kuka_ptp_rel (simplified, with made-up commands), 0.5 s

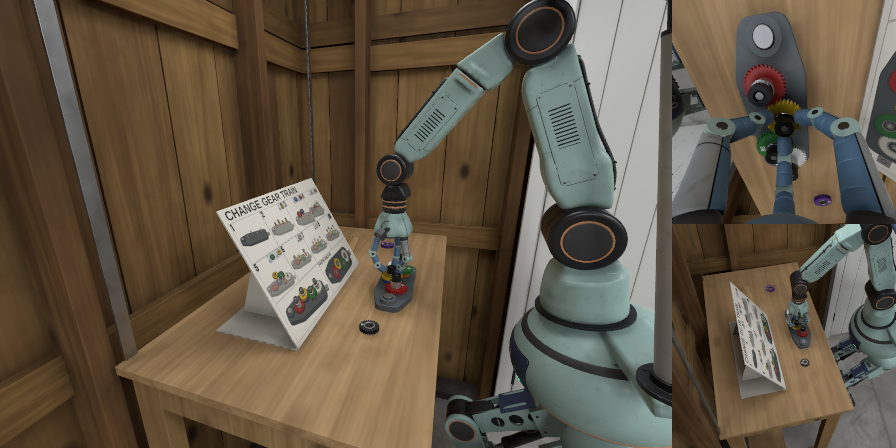R joints 6 2 127 2 39 30, 333 -33 62, 0 1 -100, 79 -62 -1, 28, tips 0 -22 147, 20 11 146, -19 12 146. Torso joints 155. Base. Camera 215 714 404, 33 -90 -29, -94 -33 -2

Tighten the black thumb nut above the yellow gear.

PTP_REL {A1 -0.08, A2 -0.04, A3 0.05, A4 -0.19, A5 -0.05, A6 -5.30}
GRIP(27.6)
SET_thumb({thumb_x 0.0, thumb_y 1.7, thumb_z 0.0})
SET_index({index_x -2.0, index_y -1.1, index_z 0.0})
SET_middle({middle_x 1.6, middle_y -1.5, middle_z 0.0})
